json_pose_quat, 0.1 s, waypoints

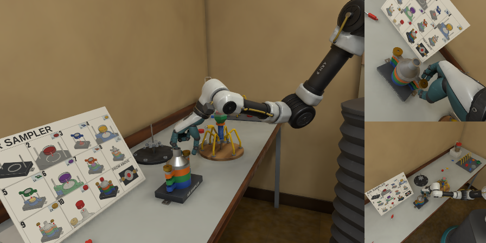R 483 -421 109, -1 0 -100, 86 -51 0, 32, tips 14 23 124, 24 70 125, 6 70 125, -10 40 64, -21 39 59. Base. Camera 796 371 461, -35 -90 -28, -92 38 -7
{"arm": {"position": [0.483, -0.421, 0.109], "rotation": [0.000, 0.869, 0.495, -0.004], "gripper": 0.032, "thumb": [0.014, 0.023, 0.124], "index": [0.024, 0.070, 0.125], "middle": [0.006, 0.070, 0.125], "ring": [-0.010, 0.040, 0.064], "little": [-0.021, 0.039, 0.059]}, "base": [0.000, 0.000, 0.000]}

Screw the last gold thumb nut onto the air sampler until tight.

{"arm": {"position": [0.483, -0.420, 0.111], "rotation": [0.000, 0.756, 0.654, 0.002], "gripper": 0.020, "thumb": [0.015, 0.028, 0.124], "index": [0.024, 0.062, 0.125], "middle": [0.006, 0.065, 0.125], "ring": [-0.010, 0.040, 0.066]}}
